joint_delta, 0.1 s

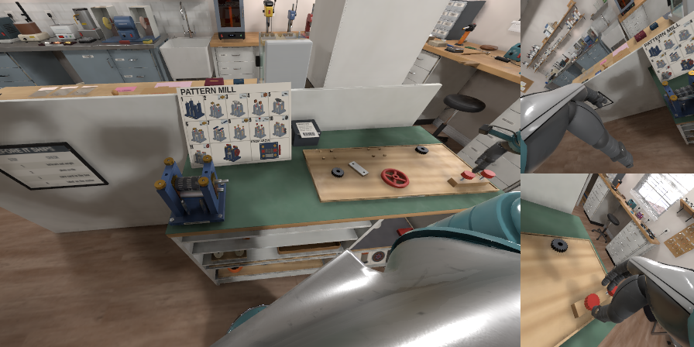R joints 103 112 -106 54 73 -48 36, 117 -880 966, 0 0 -100, 9 -100 0, 42, tips 15 18 124, 24 75 125, 7 75 125. L joints 121 47 -57 109 89 -115 59, 413 230 1322, 0 0 -100, -100 0 0, 96, tips 15 12 123, 21 -106 124, 4 -106 125. Torso joints 325. Base. Head -30 48. Camera 130 -39 1379, 58 -33 -74, -50 -87 0

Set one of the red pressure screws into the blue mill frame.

R513495458491510525506501t500500500i500499500m499501500 L500499500500500500500500
